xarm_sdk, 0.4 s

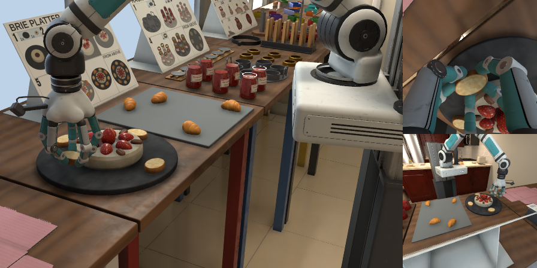R 621 215 931, 0 0 -100, -30 -96 0, 38, tips 0 -21 145, 27 -9 146, 17 24 146, -17 24 146, -29 -11 146. Camera 211 1123 1413, 13 -91 -40, -99 -16 4
arm.set_servo_cartesian([620.9, 215.3, 930.7, 180.0, -0.1, -17.2])
arm.set_gripper_position(202)
arm.move_thumb(0.0, -20.9, 145.1)
arm.move_index(27.4, -9.3, 145.7)
arm.move_middle(16.9, 24.1, 145.7)
arm.move_ring(-17.5, 24.4, 145.7)
arm.move_little(-29.0, -10.5, 145.8)

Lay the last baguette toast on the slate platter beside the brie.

arm.set_servo_cartesian([619.8, 214.3, 895.8, 179.9, 0.0, -16.7])
arm.set_gripper_position(124)
arm.move_thumb(0.0, -19.8, 144.6)
arm.move_index(22.5, -6.9, 143.8)
arm.move_middle(14.0, 20.7, 143.7)
arm.move_ring(-15.5, 21.5, 144.7)
arm.move_little(-24.0, -7.5, 144.8)
